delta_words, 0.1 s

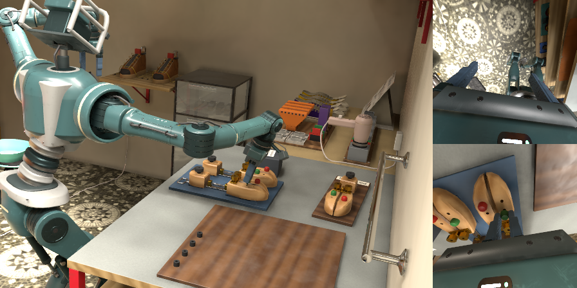R 152 640 1548, -24 97 9, -36 0 -93, 17. L -473 412 2006, 0 100 0, 70 0 -72, 110. Base. Camera 728, 2 32 95, 100 -7 0

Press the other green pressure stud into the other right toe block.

R down 9 close 9 L right 0
